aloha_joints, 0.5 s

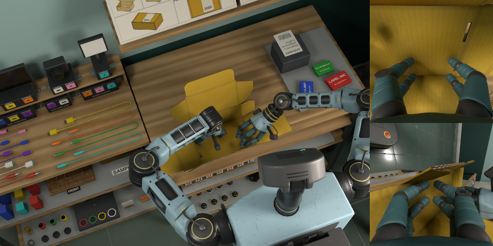R joints 88 45 -115 99 -38 38 105, 435 -40 850, -11 76 -64, 4 65 76, 7, tips 18 -11 131, 19 12 132, -19 11 131, -19 -11 131. L joints 89 28 -104 97 -105 71 164, 503 74 842, 22 0 -98, -1 100 0, 64, tips 19 40 131, 19 -40 131, -19 -40 131, -19 40 131. Torso joints 660. Base. Camera -290 302 2504, 46 -9 -88, -32 -94 -8
[1.549, 0.484, -1.822, 1.689, -1.841, 1.245, 2.860, 0.57, 0.019, 0.040, 0.131, 0.019, -0.040, 0.131, -0.019, -0.040, 0.131, -0.019, 0.040, 0.131, 1.529, 0.791, -2.004, 1.719, -0.672, 0.672, 1.838, 0.06, 0.018, -0.011, 0.131, 0.019, 0.012, 0.132, -0.019, 0.011, 0.131, -0.019, -0.011, 0.131, 0.660, 0.000, 0.000, 0.000]

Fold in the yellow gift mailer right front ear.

[1.538, 0.483, -1.833, 1.682, -1.861, 1.229, 2.865, 0.44, 0.018, 0.038, 0.132, 0.019, -0.038, 0.132, -0.019, -0.040, 0.131, -0.019, 0.040, 0.131, 1.528, 0.923, -1.998, 1.741, -0.675, 0.735, 1.754, 0.06, 0.018, -0.011, 0.131, 0.019, 0.011, 0.131, -0.019, 0.010, 0.131, -0.019, -0.011, 0.131, 0.659, 0.000, 0.000, 0.000]
